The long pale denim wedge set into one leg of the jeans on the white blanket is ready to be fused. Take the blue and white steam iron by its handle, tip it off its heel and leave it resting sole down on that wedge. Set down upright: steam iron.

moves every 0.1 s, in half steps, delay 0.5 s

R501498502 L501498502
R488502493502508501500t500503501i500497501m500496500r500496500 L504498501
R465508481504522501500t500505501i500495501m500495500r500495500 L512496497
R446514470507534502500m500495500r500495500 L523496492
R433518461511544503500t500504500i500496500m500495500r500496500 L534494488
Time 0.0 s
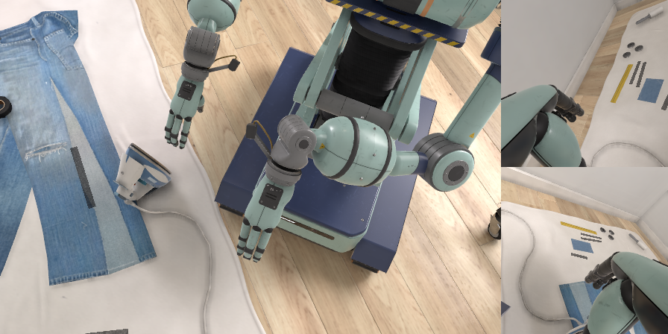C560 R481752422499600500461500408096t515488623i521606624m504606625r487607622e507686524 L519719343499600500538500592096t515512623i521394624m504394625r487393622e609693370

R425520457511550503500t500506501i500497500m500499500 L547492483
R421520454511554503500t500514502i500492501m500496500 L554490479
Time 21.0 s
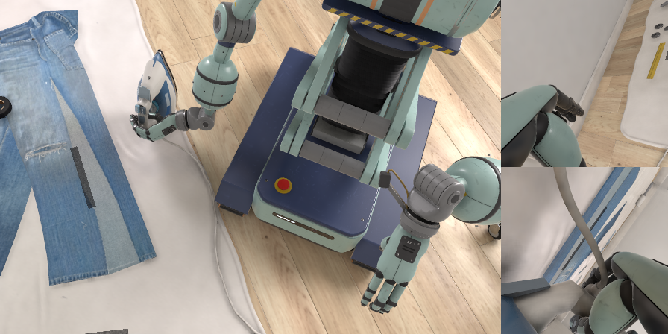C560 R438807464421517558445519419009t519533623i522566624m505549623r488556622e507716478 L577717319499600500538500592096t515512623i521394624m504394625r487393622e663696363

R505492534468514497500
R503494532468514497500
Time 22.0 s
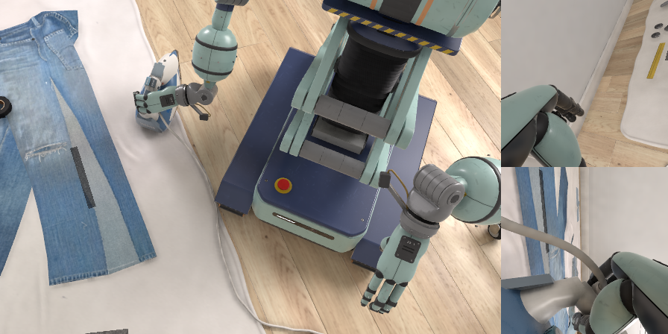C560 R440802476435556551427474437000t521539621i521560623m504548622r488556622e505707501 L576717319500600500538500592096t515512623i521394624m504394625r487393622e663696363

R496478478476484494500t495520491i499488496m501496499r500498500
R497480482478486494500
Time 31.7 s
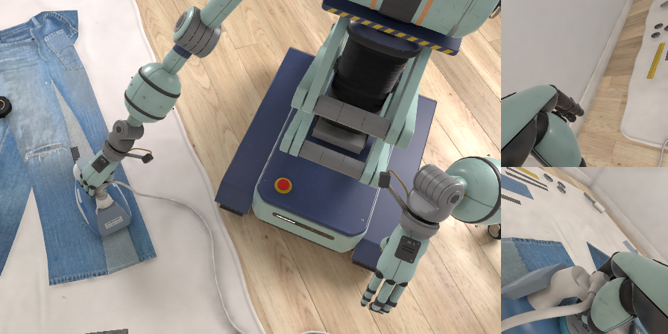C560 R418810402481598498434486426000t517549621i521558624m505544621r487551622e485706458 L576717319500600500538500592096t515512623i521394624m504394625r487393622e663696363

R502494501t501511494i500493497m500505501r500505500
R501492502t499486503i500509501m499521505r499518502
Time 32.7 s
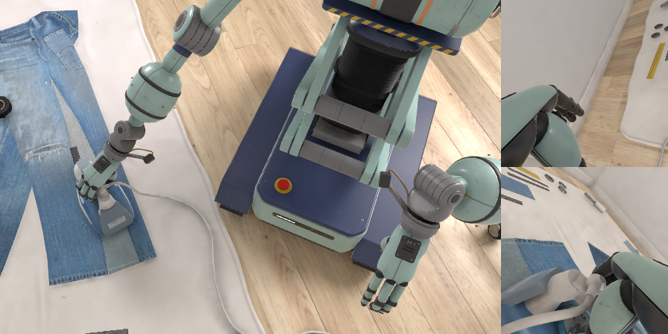C560 R418809402481598498434486426043t515519625i521579626m504575626r486577622e485706459 L577717319499600500538500592096t515512623i521394624m504394625r487393622e663696363

R509464504
R514450504e459460532
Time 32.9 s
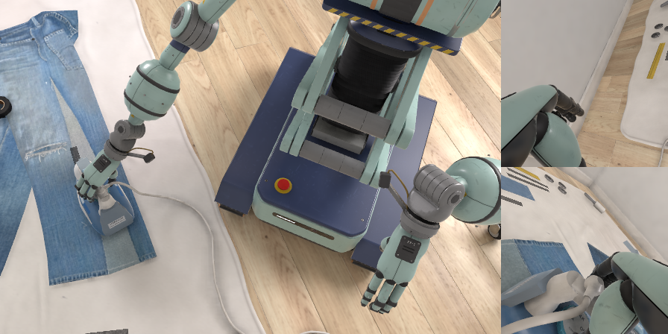C560 R418808402481598498434486426053t515512624i521581625m504580625r487581622e484705461 L577717319499600500538500592096t515512623i521394624m504394625r487393622e663696363

R521440507e454450538
R536428517
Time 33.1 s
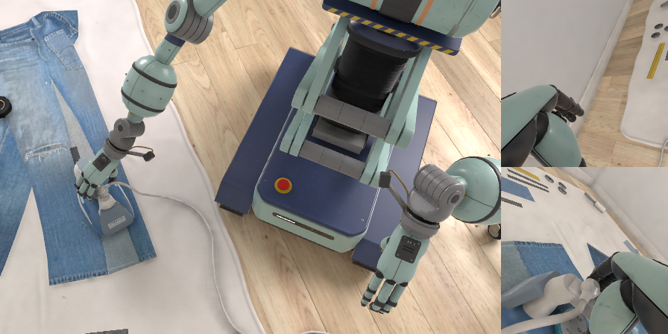C560 R419806402482598499434487426054t515512624i521581625m504581625r487582622e480703464 L577717319499600500538500592096t515512623i521394624m504394625r487393622e663696363

R550422523
R555428524
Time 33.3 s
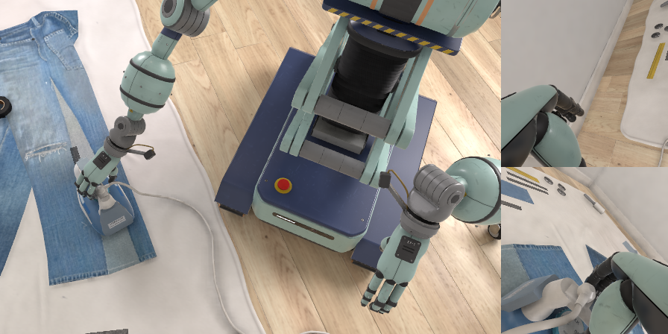C560 R419803402482598499434487426054t515512624i521581625m504581625r487582622e478700468 L577717319499600500538500592096t515512623i521394624m504394625r487393622e663696363

R548442522
R529468515
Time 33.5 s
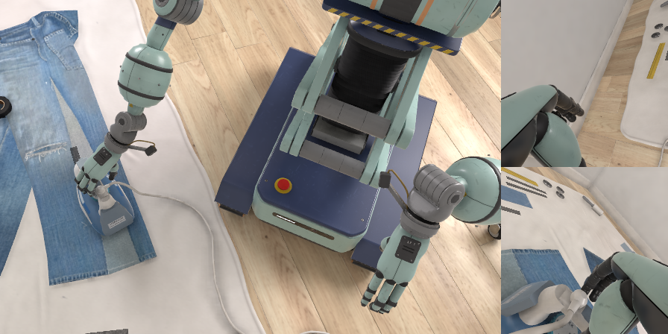C560 R421797402481598499434486426054t515512624i521581625m504581625r487582622e474696472 L577717319500600500538500592096t515512623i521394624m504394625r487393622e663696363

R510488506
hold
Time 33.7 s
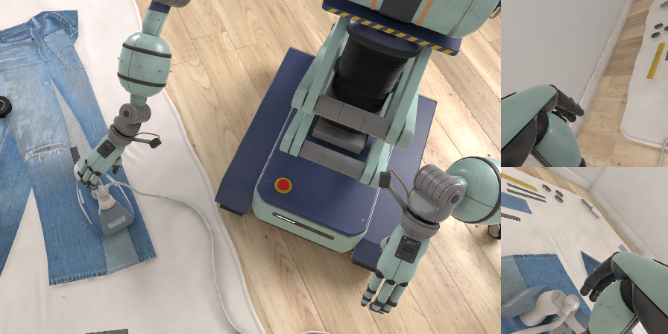C560 R425790404481598499434486426054t515512624i521581625m504581625r487582622e469690479 L577717319500600500538500592096t515512623i521394624m504394625r487393622e663696363

hold
hold
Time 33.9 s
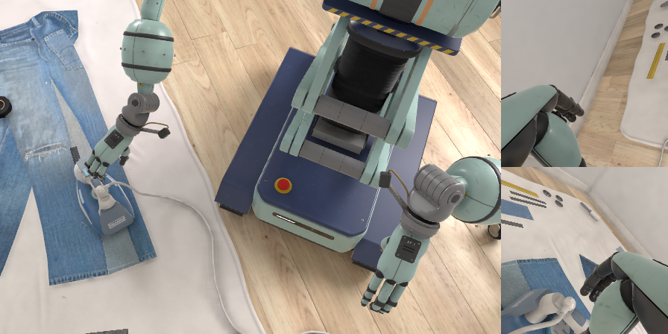C560 R431783406481598498434486426054t515512624i521581625m504581625r487582622e466683485 L577717319499600500538500592096t515512623i521394624m504394625r487393622e663696363

hold
hold
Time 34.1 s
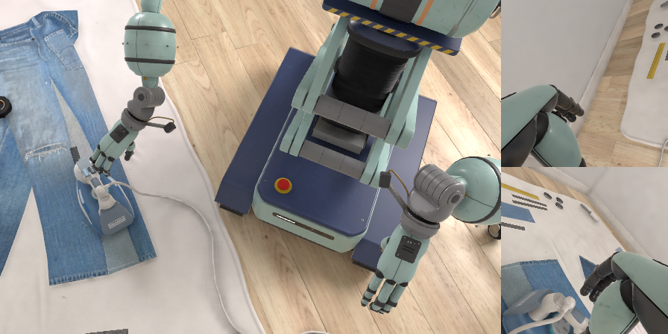C560 R433780407482598498434486426054t515512624i521581625m504581625r487582622e464680488 L577717319499600500538500592096t515512623i521394624m504394625r487393622e663696363

hold
hold
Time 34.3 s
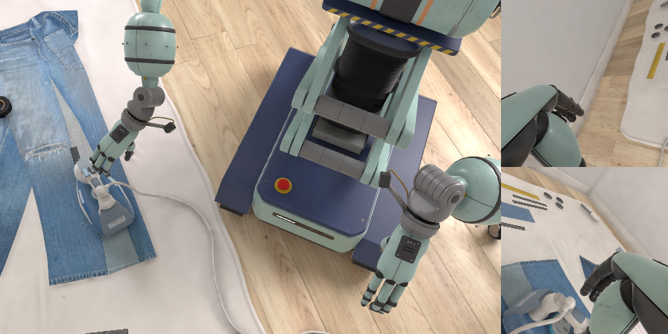C560 R433780407482598498434487426054t515512624i521581625m504581625r487582622e464680488 L577717319499600500538500592096t515512623i521394624m504394625r487393622e663696363

hold
hold
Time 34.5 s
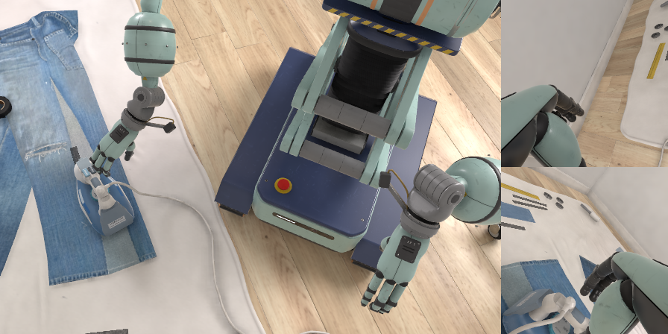C560 R433780407482598498434487426054t515512624i521581625m504581625r487582622e464680488 L577717319499600500538500592096t515512623i521394624m504394625r487393622e663696363

hold
hold
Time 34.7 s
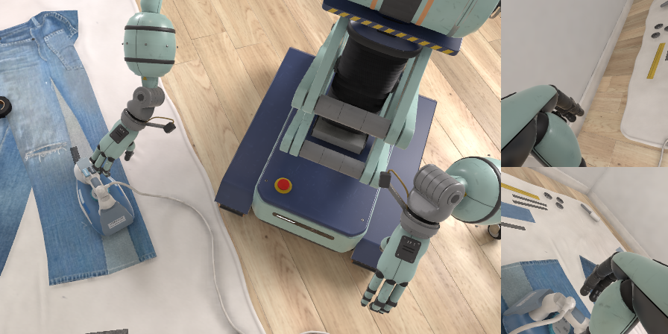C560 R433780407482598498434487426054t515512624i521581625m504581625r487582622e464680488 L577717319499600500538500592096t515512623i521394624m504394625r487393622e663696363

hold
hold
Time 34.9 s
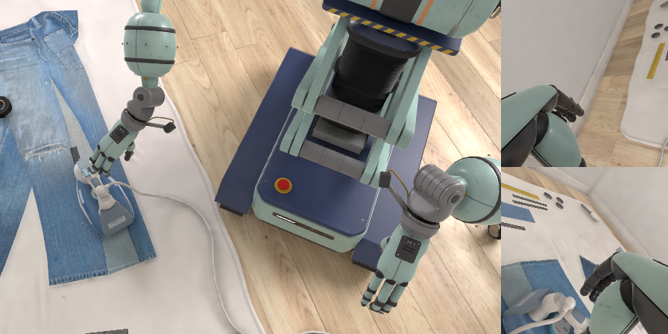C560 R433780407482598498434487426054t515512624i521581625m504581625r487582622e464680488 L577717319499600500538500592096t515512623i521394624m504394625r487393622e663696363

done
